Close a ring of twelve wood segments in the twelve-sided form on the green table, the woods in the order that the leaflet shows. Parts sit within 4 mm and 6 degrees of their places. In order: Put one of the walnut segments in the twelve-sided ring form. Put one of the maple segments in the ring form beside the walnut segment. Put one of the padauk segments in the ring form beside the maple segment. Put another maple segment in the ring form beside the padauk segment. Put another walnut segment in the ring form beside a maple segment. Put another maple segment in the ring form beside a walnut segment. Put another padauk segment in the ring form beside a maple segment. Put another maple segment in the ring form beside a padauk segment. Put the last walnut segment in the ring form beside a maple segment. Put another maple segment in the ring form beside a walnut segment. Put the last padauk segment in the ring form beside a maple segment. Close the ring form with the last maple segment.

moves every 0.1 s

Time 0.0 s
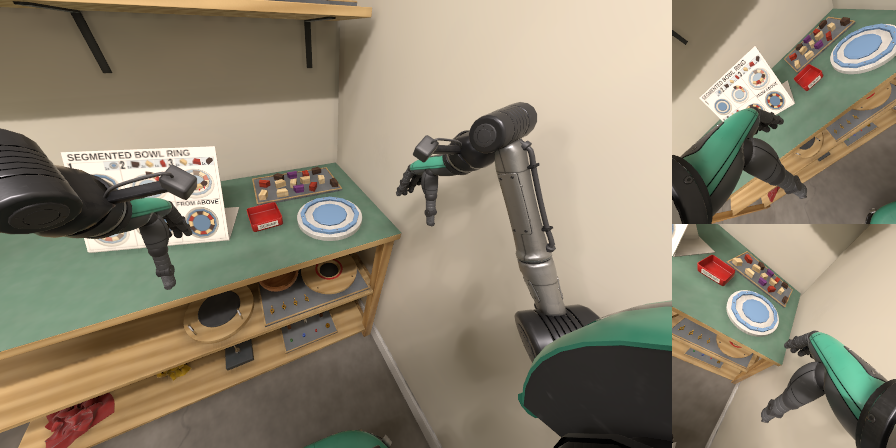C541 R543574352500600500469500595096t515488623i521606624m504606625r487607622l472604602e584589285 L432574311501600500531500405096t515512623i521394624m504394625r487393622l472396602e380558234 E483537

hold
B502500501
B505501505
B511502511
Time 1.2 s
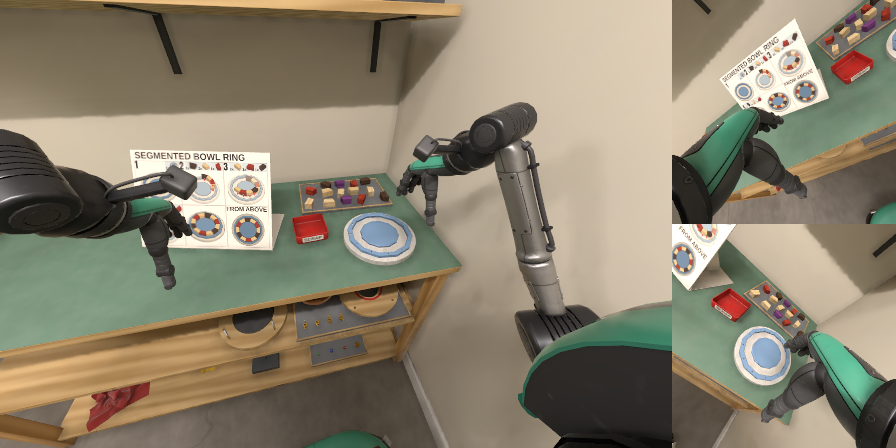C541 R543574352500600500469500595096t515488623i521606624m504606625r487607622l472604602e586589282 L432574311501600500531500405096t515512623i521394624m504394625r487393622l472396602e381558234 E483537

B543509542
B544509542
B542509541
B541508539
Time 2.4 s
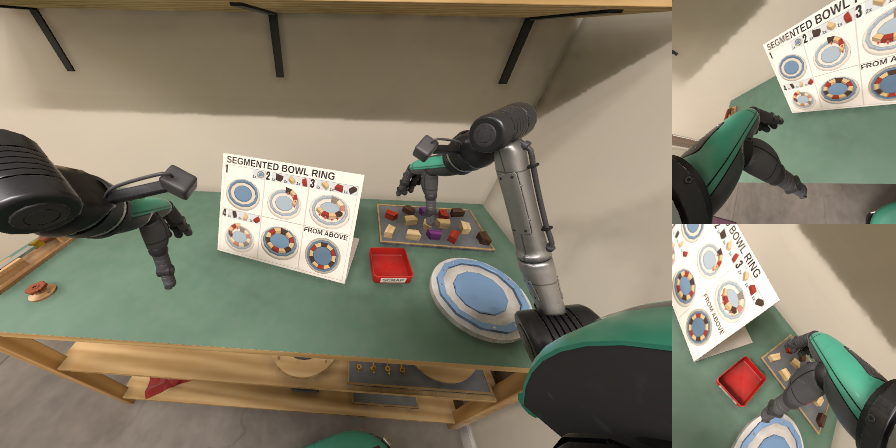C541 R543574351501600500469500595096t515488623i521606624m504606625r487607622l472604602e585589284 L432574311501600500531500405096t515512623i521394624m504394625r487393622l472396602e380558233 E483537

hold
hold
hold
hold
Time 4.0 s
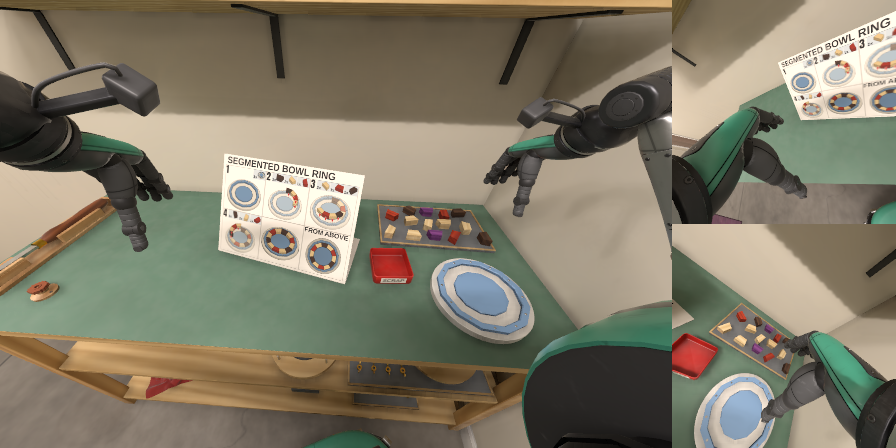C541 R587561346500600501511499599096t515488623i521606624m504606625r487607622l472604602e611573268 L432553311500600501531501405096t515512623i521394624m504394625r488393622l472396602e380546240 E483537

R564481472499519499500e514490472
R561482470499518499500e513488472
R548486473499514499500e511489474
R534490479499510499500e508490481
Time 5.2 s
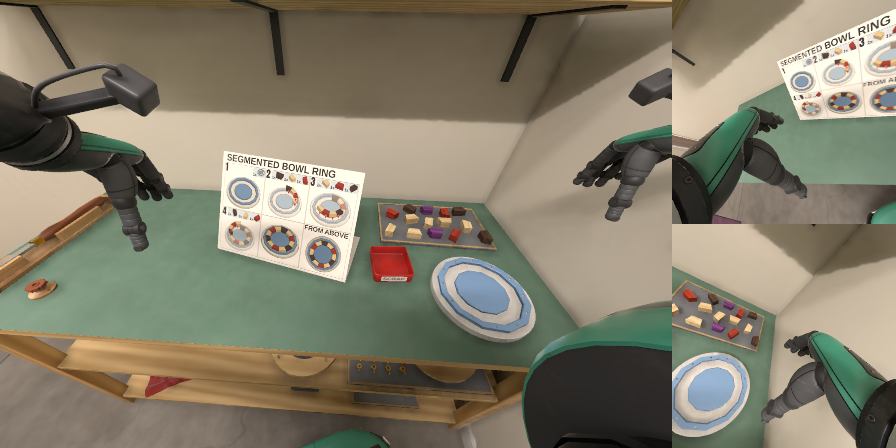C541 R613554332501600500536499593096t515488623i521606624m504606625r487607622l472604602e617568254 L432554311500600501531501405096t515512623i521394624m504394625r487393622l472396602e380546241 E483537

R499520501e494527511 L499520501499500500500e502527508
R500523501e494530510 L499524501e501531508
R500527501499500500500e493533509 L500527501e501533507
R500526500e493531508 L500526500e500531506
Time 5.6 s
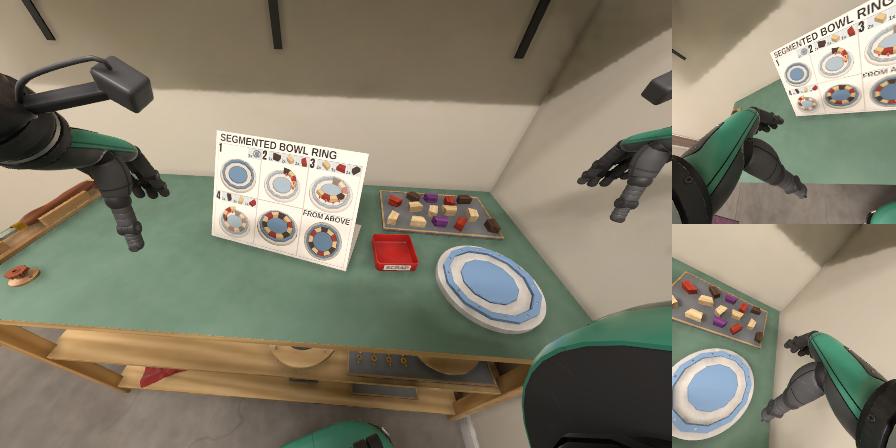C543 R614554329501600500536500593096t515488623i521606624m504606625r487607622l472604602e615570254 L433555308501600500531500405096t515512623i521394624m504394625r487393622l472396602e382549240 E483537

R499522500e495528508 L500523500e500527506
R500521500e496526507 L500521500e500526508
R500522500e497525505 L500521500e500527508
R500522501e498523503 L500522501e500527508
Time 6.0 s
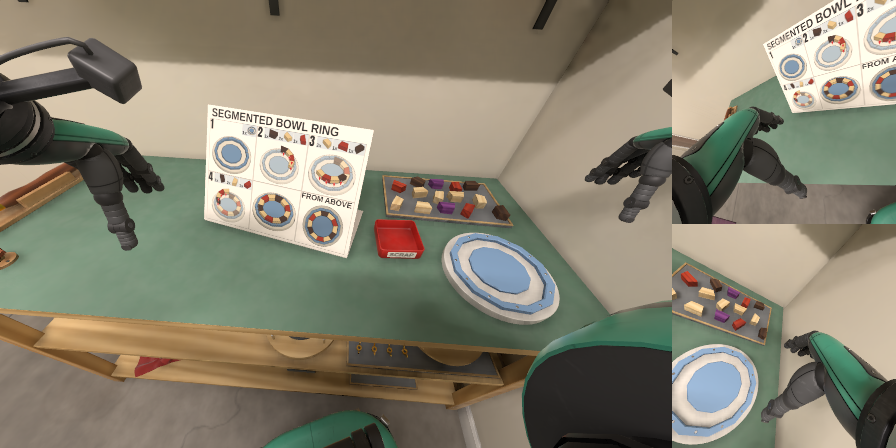C545 R615554325501600499536500593096t515488623i521606624m504606625r487607622l472604602e615571253 L434554304501600500531500405096t515512623i521394624m504394625r487393622l472396602e383550239 E483537

R500520500e500521502 L500521500e500526508
R500521500e500521501 L500521500499500500500e499526509
R500522500e500522500 L500521500e499526509
R500521500e500521501 L500521500e499525509
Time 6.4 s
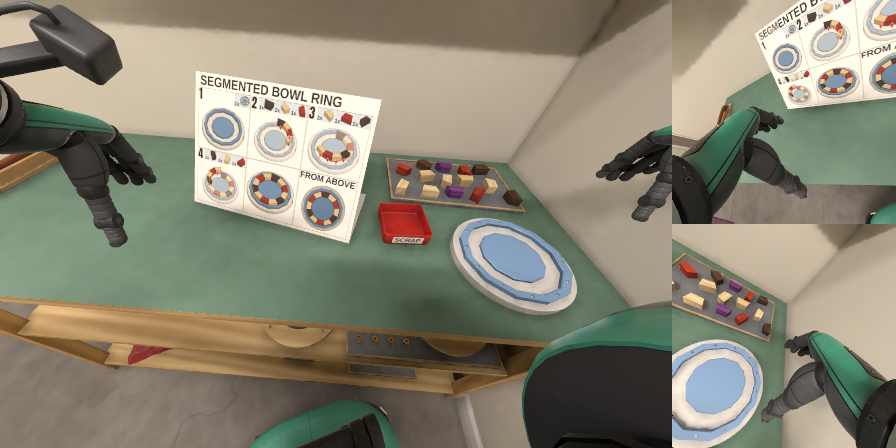C547 R617552321501600499536500593096t515488623i521606624m504606625r487607622l472604602e616570249 L436552300501600499531499405096t515512623i521394624m504394625r487393622l472396602e384550238 E483537

R500520500e500520501 L500520500e497522507
R500520500e500520501 L500520500e495519505
R500520499e500520501 L500520500e494517505
R500520499e500521501 L500521500e494517505
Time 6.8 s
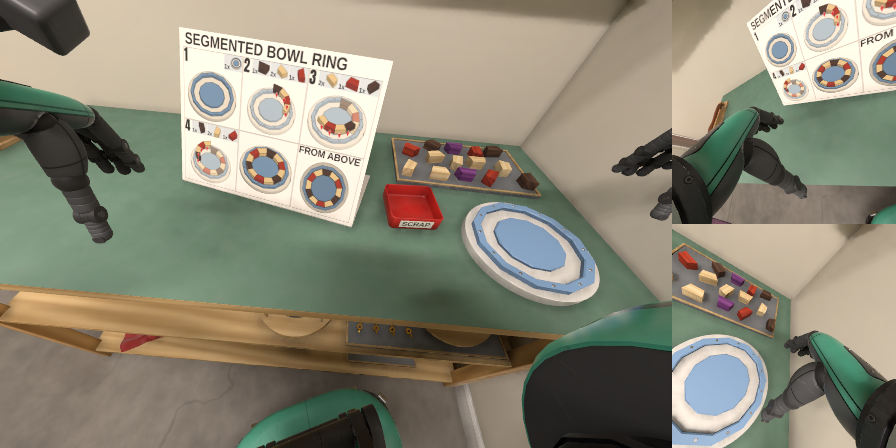C550 R619549316501600499536500593096t515488623i521606624m504606625r487607622l472604602e617567244 L438549295500600499530499405096t515512623i521394624m504394625r487393622l472396602e384547236 E483537

R500520500e500521501 L500521499e494517505
R500520500e500521501 L500520499e494517505
R500520499e500521501 L500518499e494516506
R501518498e500520502 L500517499501500500500e494515507
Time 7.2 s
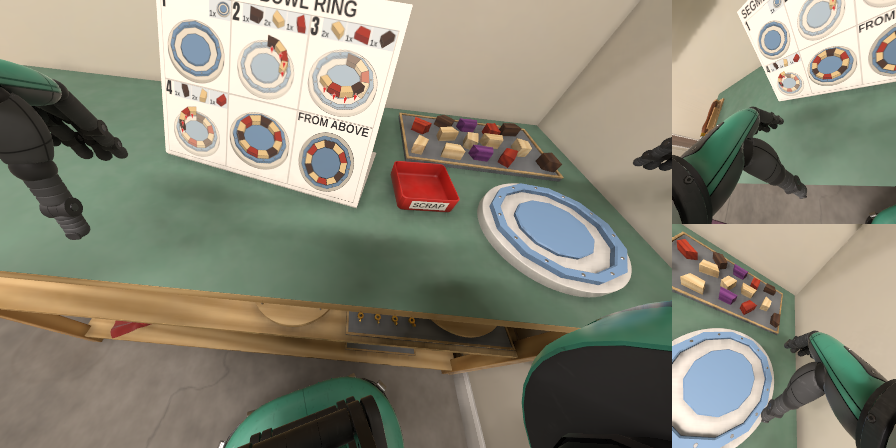C553 R621545309501600500537500593096t515488623i521606624m504606625r487607622l472604602e619564238 L440545289500600500530499405096t515512623i521394624m504394625r487393622l472396602e383542233 E483537

R501514499e501519505 L500513499e496515510
R500508499e501513505 L500508499e497510509
R500502499501500500500e501505501 L501502499
hold
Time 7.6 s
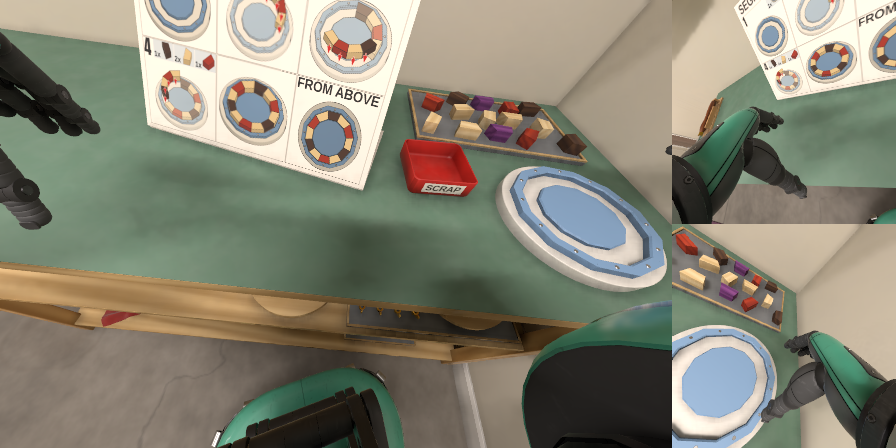C555 R622540305501600500537499593096t515488623i521606624m504606625r487607622l472604602e621561235 L441539285500600501530500405096t515512623i521394624m504394625r487393622l472396602e383538232 E483537

L501499498500500500500
hold
hold
L499502501
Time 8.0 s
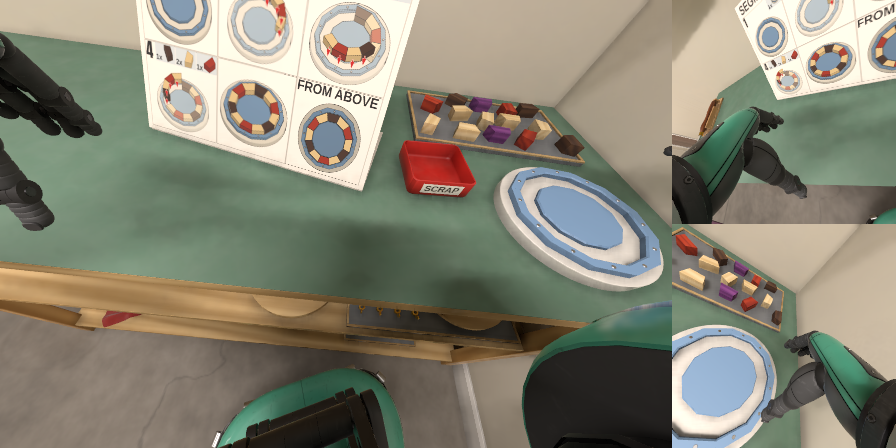C555 R622540305501600500537499593096t515488623i521606624m504606625r487607622l472604602e621561235 L441540286500600501530500405096t515512623i521394624m504394625r488393622l472396602e383538233 E483537

Rr500499500
Ri501500500m501500500r500482501l500495503
Ri502500500r501452490l503467506
Rm502500500r502437461l507440489
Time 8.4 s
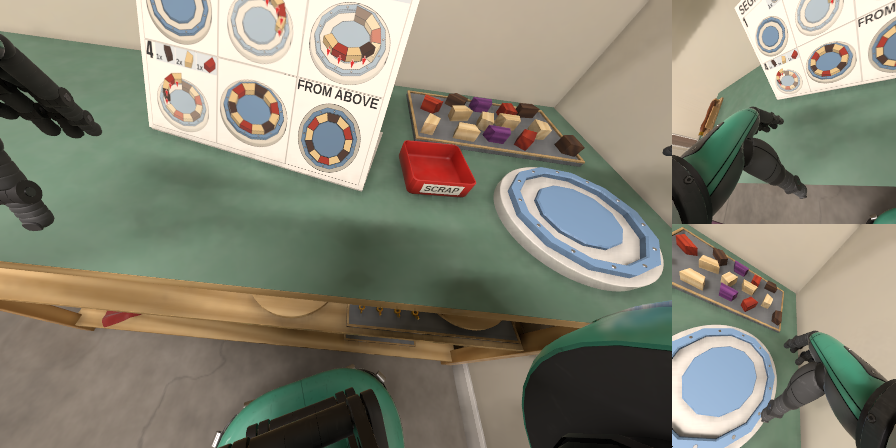C555 R622540305501600500537499593096t515488623i522605624m505606625r488573619l474584609e621562235 L441540286500600501530500405096t515512623i521394624m504394625r487393622l472396602e383538233 E483537

Ri502500500r502455449l507442460
Rr501481459l502469454
Rl501494468
Rr501499496l501501491
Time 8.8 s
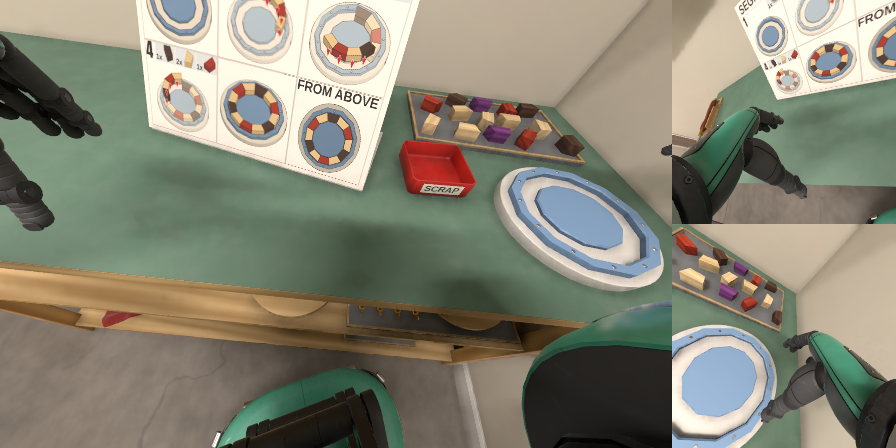C555 R622540305501600500537499593096t515488623i524605624m506606625r489540570l478539562e621562235 L441540286500600500530500405096t515512623i521394624m504394625r487393622l472396602e383538233 E483537

Rr501500498l501500498 E499499
Rr501500498l500500498 E484491
Rr500500498l500500498 E456476
Rr500500497l500500498 E422458
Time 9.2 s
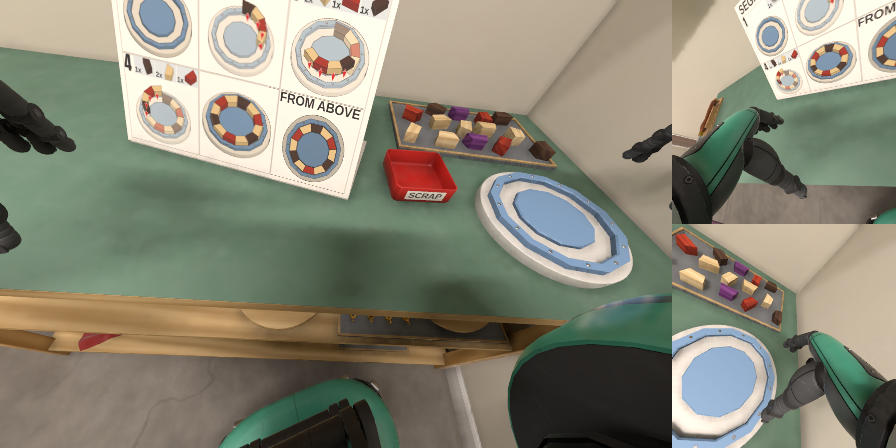C551 R614542315501600500529499596096t515488623i524605624m506606625r490540568l479539560e619563246 L436541280500600500538500408096t515512623i521394624m504394625r487393622l472396602e383540222 E477534

E397444
E390440
E403447
E434464
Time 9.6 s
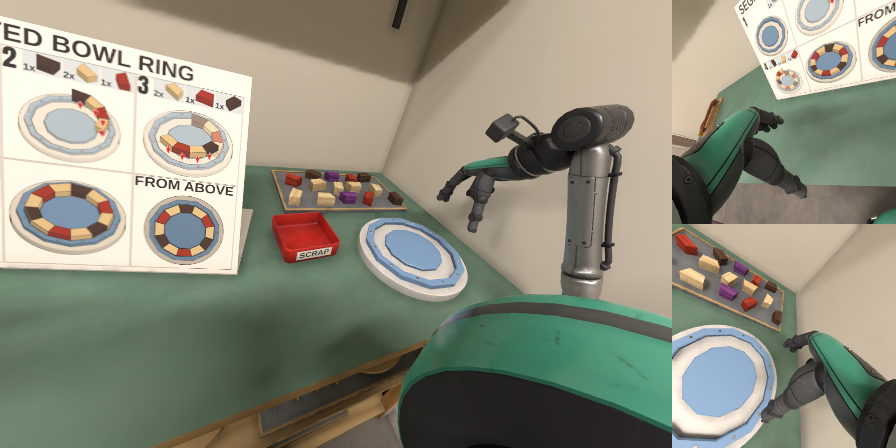C533 R569549353500600501487499599096t515488623i524605624m506606625r490540566l479539560e602571292 L421549247500600501573500432096t515512623i521394624m504394625r487393622l472396602e396547172 E452521

hold
hold
hold
hold
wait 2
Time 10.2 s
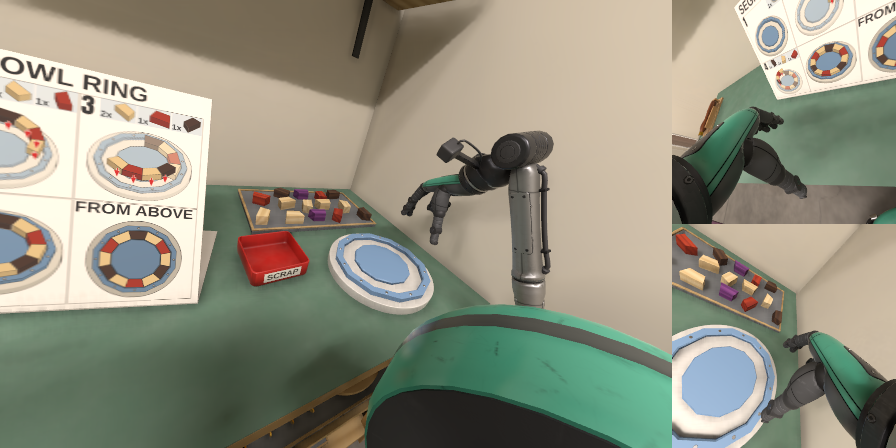C529 R558551358500600501479499598096t515488623i524605624m506606625r490540566l479539560e596572300 L419551241500600501578500438096t515512623i521394624m504394625r487393622l472396602e401549164 E448518

R496500512500508500500t500502500i500496501m500498500e503490503
R491500526500518500500t500507501i500490501m500493500e502481510
R485500540499528500500t500511501i500486501m500488500e498470521
R480500550500535500500t500514501i500488500m500488500e491462530
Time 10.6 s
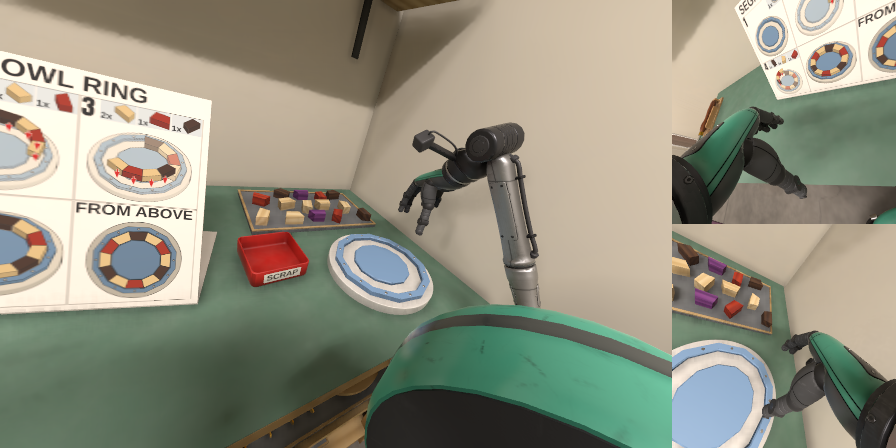C529 R555551368500600500501500600088t515494624i524595626m506600625r490540566l479539560e596565304 L419551241500600501578500438096t515512623i521394624m504394625r487393622l472396602e401549164 E448518

R478501555500539499500t500512501i500489500m500488500e483455536
R478500556501540499500t500511500i500491500m500488500e476449537
R479502556501540499500t500505500i500496500m500494500
R479506556501540499500t500504500i500497500m500495500
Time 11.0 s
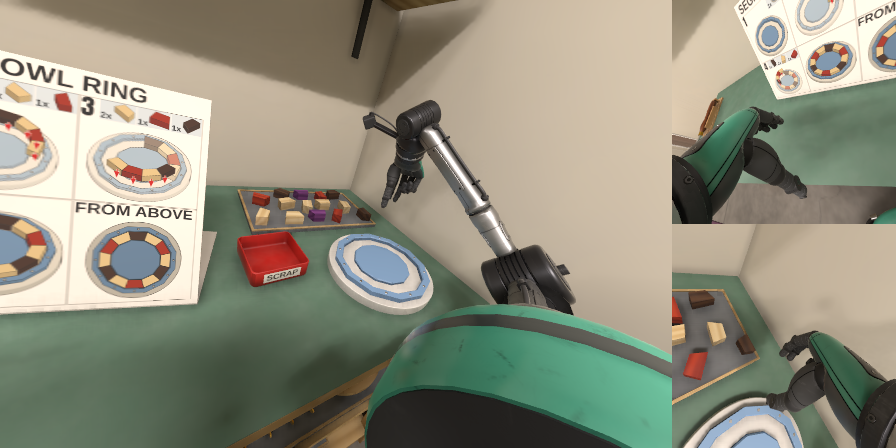C529 R545552391500600498554501584062t515508625i524584626m506585625r490540566l479539560e586544319 L419551241500600501578500438096t515512623i521394624m504394625r487393622l472396602e401549164 E448518

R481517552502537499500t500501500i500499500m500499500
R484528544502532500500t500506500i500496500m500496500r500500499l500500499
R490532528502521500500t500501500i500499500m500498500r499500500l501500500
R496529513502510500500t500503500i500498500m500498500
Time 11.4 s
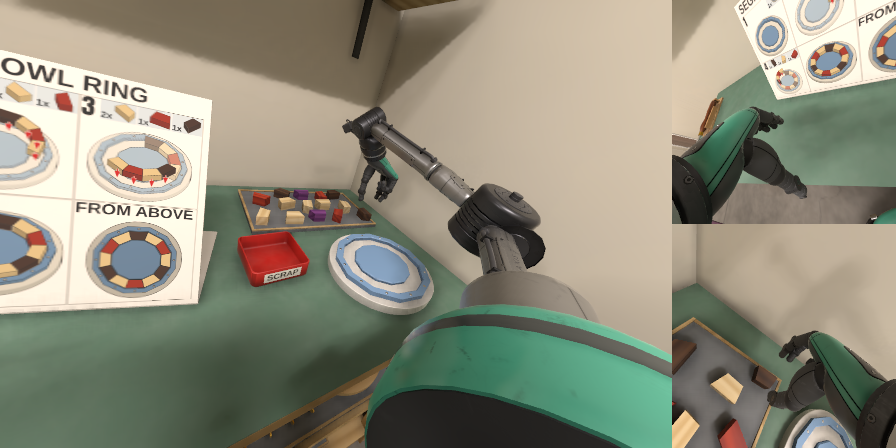C529 R538562409500600499585500553055t515512625i524581626m506583625r490540566l479539559e568530328 L419551241500600500578500438096t515512623i521394624m504394625r487393622l472396602e401549164 E448518

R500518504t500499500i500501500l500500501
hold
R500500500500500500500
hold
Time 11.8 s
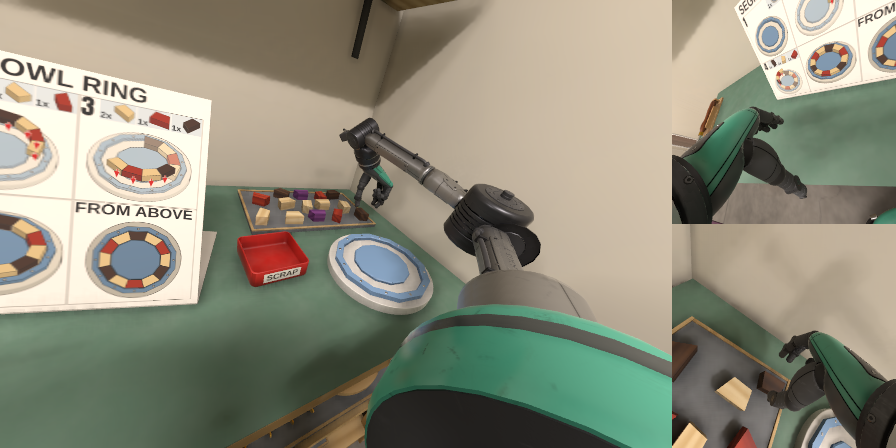C529 R538566410500600500586500550056t515511625i524582626m506582625r490540566l478539560e567531329 L419551241500600501578500438096t515512623i521394624m504394625r487393622l472396602e401549164 E448518

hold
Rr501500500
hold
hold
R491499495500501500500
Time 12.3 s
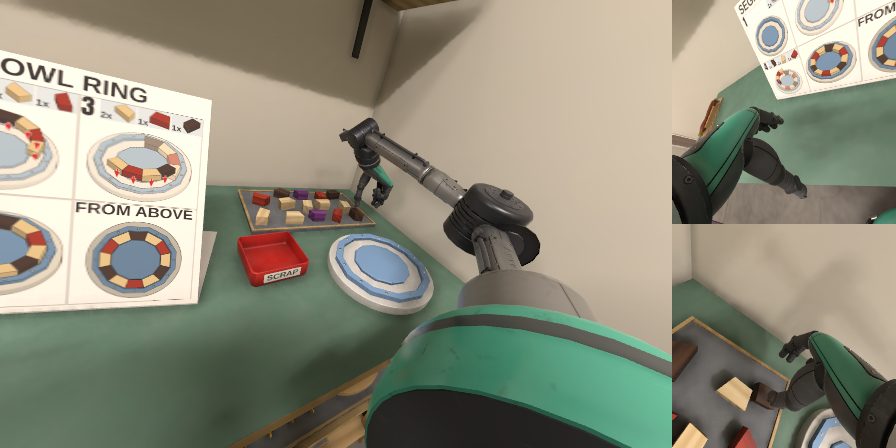C529 R538566410500600500586500550056t515511625i524582626m506582625r490540566l478539560e567530329 L419551241500600501578500438096t515512623i521394624m504394625r487393622l472396602e401549164 E448518

R483499491
R486499492501501500500
hold
hold
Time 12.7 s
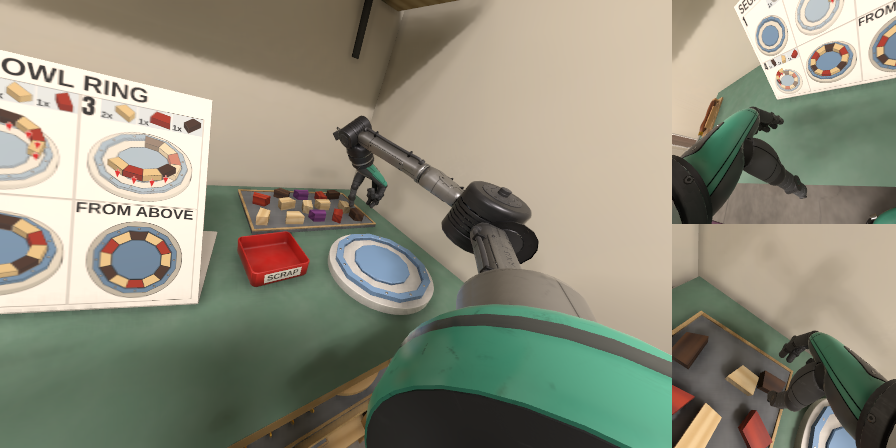C529 R533566407500600501587499549056t515511625i524582626m506582625r490540566l478539560e566530329 L419551241500600501578500438096t515512623i521394624m504394625r487393622l472396602e401549164 E448518

R500500500
hold
hold
R500499500
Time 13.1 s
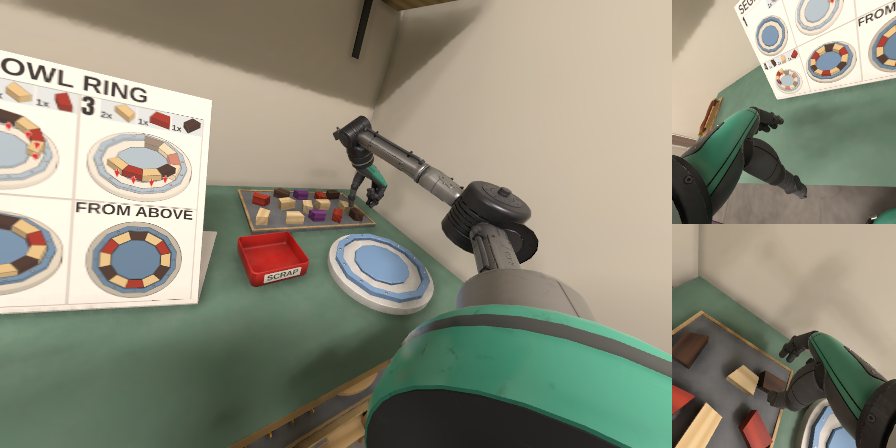C529 R533566407500600501587500549056t515511625i524582626m506582625r490540566l478539560e566530329 L419551241500600501578500438096t515512623i521394624m504394625r487393622l472396602e401549164 E448518

hold
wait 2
R499495498
R496491497
R493492495499499500500
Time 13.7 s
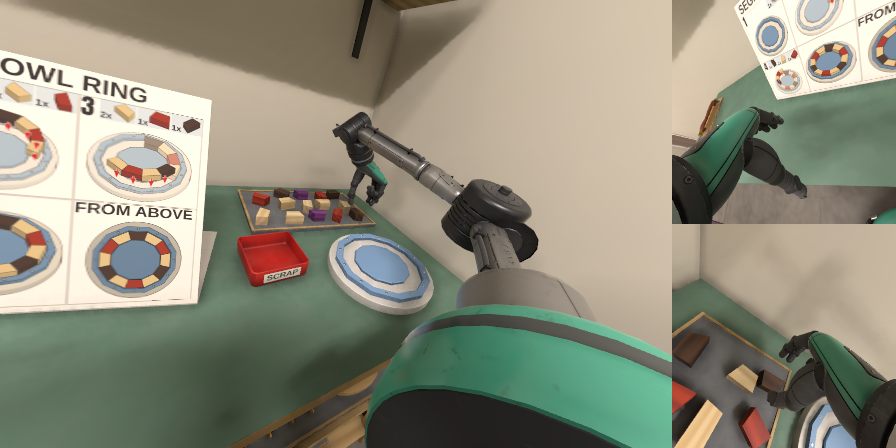C529 R532564406500600501587500549056t515511625i524582626m506582625r490540566l478539560e566529329 L419551241500600501578500438096t515512623i521394624m504394625r487393622l472396602e401549164 E448518

R492496494
R495499496
hold
hold
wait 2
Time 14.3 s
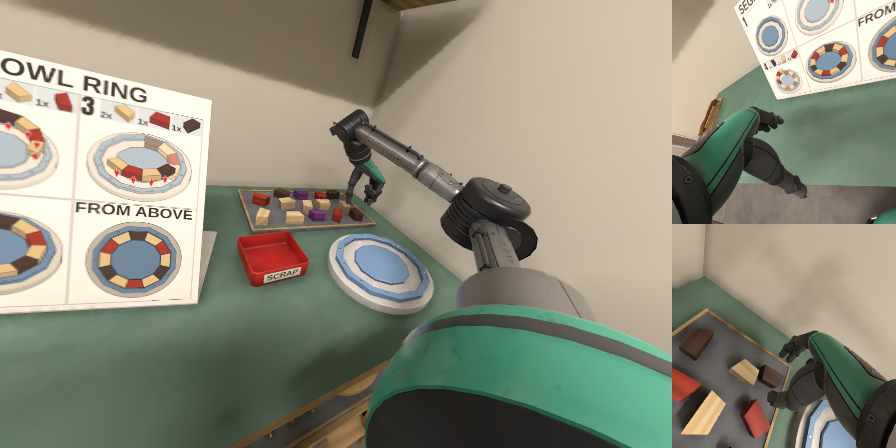C529 R530563405500600500587500550056t515511625i524582626m506582625r490540566l478539560e565529329 L419551241500600501578500438096t515512623i521394624m504394625r487393622l472396602e401549164 E448518

R500506499t500505500i500494500m500494500
R500513499t500511500i500489500m500489500
R500516500500501500500t500511500i500488500m500488500
R500514500t500511500i500487500m500488500
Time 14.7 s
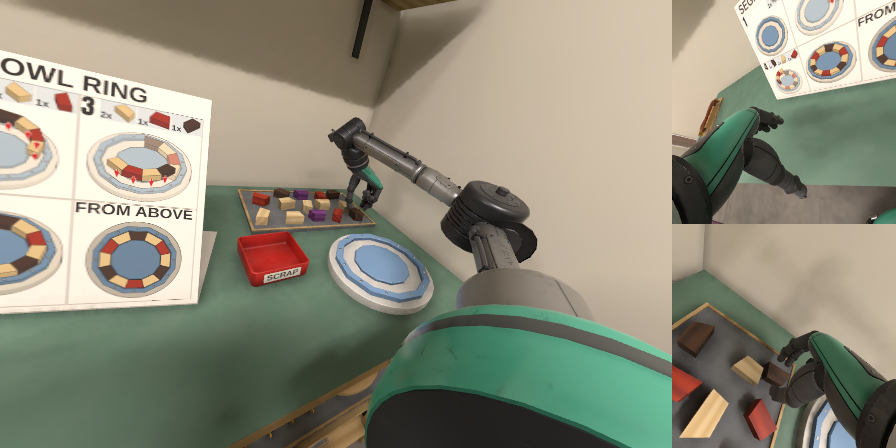C529 R530569405500600500587500549036t515521625i524571626m506571625r490540566l478539560e566530329 L419551241500600501578500438096t515512623i521394624m504394625r487393622l472396602e401549164 E448518

R500511499t500511500i500494500m500495500
R500509499t500504500i500495500m500495500
R501505500t500505500i500499500
Rt500503499i500496499m500497499l500500499
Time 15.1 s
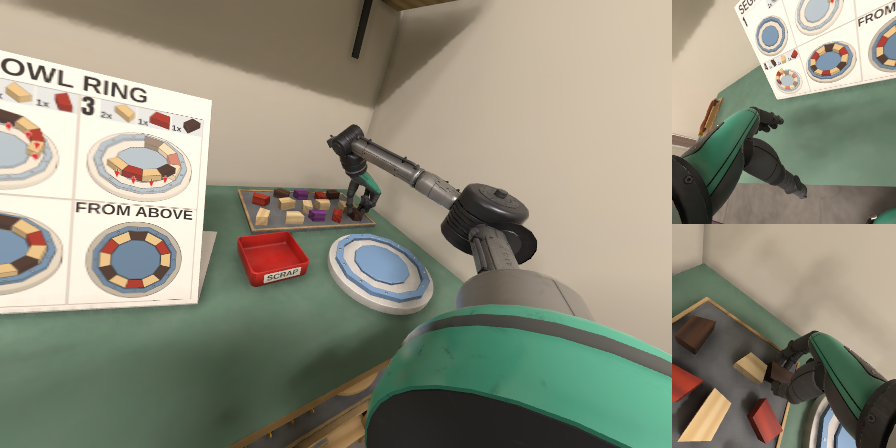C529 R530572405500600500587500549024t515527625i524566626m506566626r490540566l478539560e566531329 L419551241500600501578500438096t515512623i521394624m504394625r487393622l472396602e401549164 E448518

R500500500t501510497i499494498m500496498r500500498l501501498
R500498500t501513496i499493498m500495498r500500497l501500497
R500487500t501511497i499495499l501501497
R500476499500499501500t501511497i499494498m500495498r500500497e500498500
R500472495501494501500t501511497i499493498m500494498r500500497l500500498
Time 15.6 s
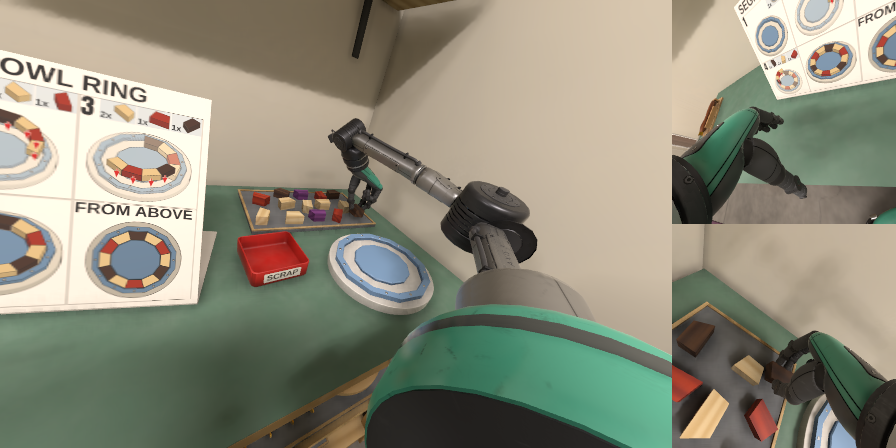C529 R530567405499600500587501549022t515528624i524565625m506565625r491540563l479540556e566530329 L419551241500600500578500438096t515512623i521394624m504394625r487393622l472396602e401549164 E448518

R502475489500488500500l500500498
R503483481500478500500t501512497r500500497l500500498
R504492474500470500500
R504498469500465500500r500500497l500501498
